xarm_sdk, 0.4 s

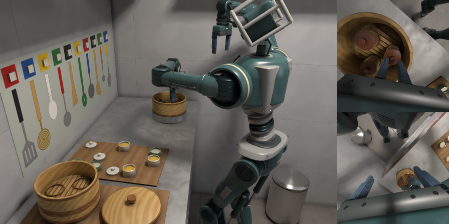R 277 -79 451, 0 0 -100, 0 100 0, 110. L 514 24 145, 0 0 -100, -83 56 1, 25. Base. Camera -447 1100 711, 62 -67 -41, -73 -68 1
right.set_servo_cartesian([277.4, -79.1, 450.6, 180.0, -0.1, 179.9])
right.set_gripper_position(850)
left.set_servo_cartesian([514.0, 24.4, 144.7, 179.7, 0.1, -123.9])
left.set_gripper_position(190)
base.move(0.0, 0.0, 0.0)

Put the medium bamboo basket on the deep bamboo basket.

right.set_servo_cartesian([277.3, -78.9, 450.6, 180.0, -0.1, 179.9])
left.set_servo_cartesian([482.0, 103.9, 175.0, 179.8, 0.1, -120.1])
